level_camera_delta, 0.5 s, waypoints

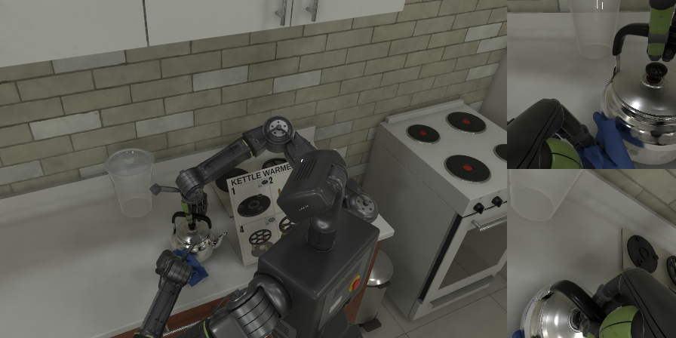R -153 1060 1031, 4 98 -19, -7 20 98, 0, tips 16 46 123, 21 57 125, 4 51 124, -13 51 122, -28 57 109. L -174 1166 933, 32 85 43, 81 -1 -59, 3, tips 8 -34 125, 22 -48 125, 3 -56 128, -13 -48 122, -28 -48 109. Base. Camera 1206, 3 63 78, 100 -5 0

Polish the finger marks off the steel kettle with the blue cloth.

R496498502501561499501t502521489i499486494m500497498r500500500l501498499 L500500501500500500497t508479494i498508496m502510495r500501500 B500500500
